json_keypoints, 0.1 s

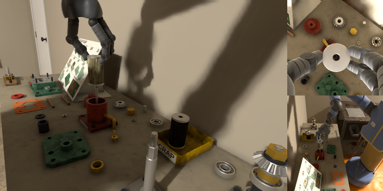R 750 -123 1093, 37 3 -93, 15 -99 3, 43, tips 0 -33 176, 15 32 178, -15 33 178. Base. Camera 330 -504 1163, 85 40 -34, 44 -89 7
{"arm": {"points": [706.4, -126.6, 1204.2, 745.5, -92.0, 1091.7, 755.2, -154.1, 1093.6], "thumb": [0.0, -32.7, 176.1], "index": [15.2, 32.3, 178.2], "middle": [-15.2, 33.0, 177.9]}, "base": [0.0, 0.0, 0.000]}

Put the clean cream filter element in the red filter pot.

{"arm": {"points": [705.1, -127.5, 1182.3, 745.6, -100.0, 1070.1, 753.0, -147.8, 1071.5], "thumb": [0.0, -24.0, 173.9], "index": [15.2, 24.0, 176.2], "middle": [-15.2, 25.3, 176.1]}}
